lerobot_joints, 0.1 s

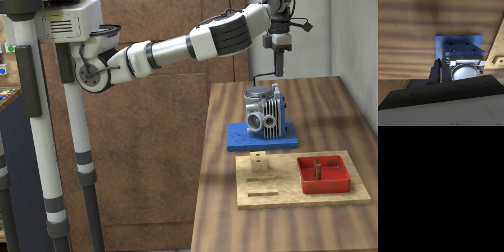R joints 18 103 -85 90 105 -95 61, 711 263 180, -3 1 -100, 22 -97 -2, 5. Torso joints 652. Base. Camera 627 -1573 657, -10 94 -32, 99 8 -8
{"j1.pos": 17.8, "j2.pos": 103.0, "j3.pos": -85.2, "j4.pos": 90.3, "j5.pos": 105.1, "j6.pos": -94.7, "j7.pos": 60.8, "grip.pos": 4, "t1.pos": 651.8, "forward.pos": 0.0, "left.pos": 0.0, "turn_left.pos": 0.0}

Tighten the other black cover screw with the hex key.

{"j1.pos": 15.6, "j2.pos": 102.1, "j3.pos": -85.4, "j4.pos": 88.2, "j5.pos": 104.6, "j6.pos": -96.9, "j7.pos": 53.7, "grip.pos": 0, "t1.pos": 651.7, "forward.pos": 0.0, "left.pos": -0.2, "turn_left.pos": -0.1}
